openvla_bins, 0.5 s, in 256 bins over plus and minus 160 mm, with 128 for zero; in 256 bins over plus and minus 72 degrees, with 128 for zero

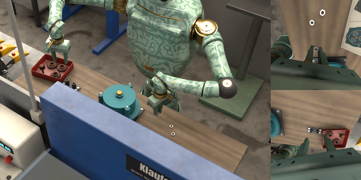R -377 -149 1804, -2 71 71, -98 -15 12, 48. L 110 108 1771, -3 70 71, -75 45 -49, 16. Base. Camera 1404, 3 -71 -71

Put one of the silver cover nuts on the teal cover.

128 128 128 128 128 128 111 108 75 81 128 110 109 1 128 128 128
